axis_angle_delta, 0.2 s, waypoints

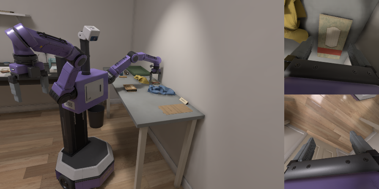R 300 -532 289, 0 0 -100, 0 100 0, 94. L 311 756 37, 0 0 -100, 62 79 0, 94. Base. Camera 923 -870 569, -39 84 -39, 89 45 9

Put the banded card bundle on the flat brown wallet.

right position: 0.0 0.0 0.0
left position: -0.1 0.0 -2.2; rotation: -0.02 0.01 1.00 0.5
base: 0.0 0.0 0.0
